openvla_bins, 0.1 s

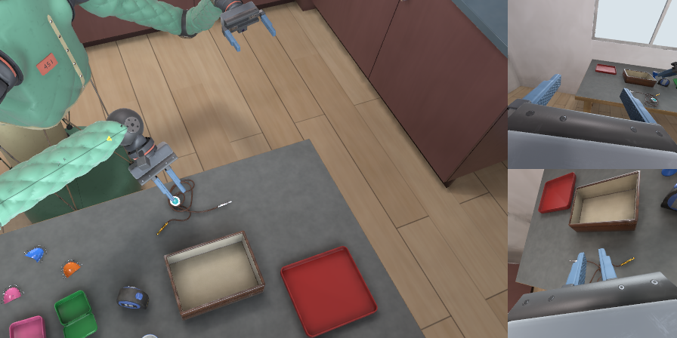R -200 59 1152, 51 76 40, -77 61 -19, 24. L 3 -389 1350, 48 79 -38, -88 44 -20, 110. Camera 1164, 7 -54 -84

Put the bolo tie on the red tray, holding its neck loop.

133 124 140 132 127 142 44 128 128 128 128 128 128 255
